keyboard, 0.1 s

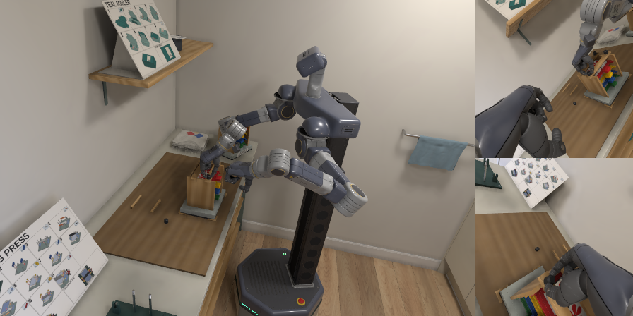R -52 799 1278, 0 100 0, -95 0 -31, 5, tips 15 32 124, 15 60 125, 7 44 68, -9 40 60, -21 40 54. L 55 667 1012, -20 97 16, 76 26 -59, 19, tips 16 -23 107, 17 -71 107, 6 -43 74, -10 -40 66, -21 -39 60. Base. Camera 1024, 5 48 88, 100 -9 0

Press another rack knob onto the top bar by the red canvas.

R> r2 x5 middle 0 0 -2 ring 0 1 -2 little 0 0 -1
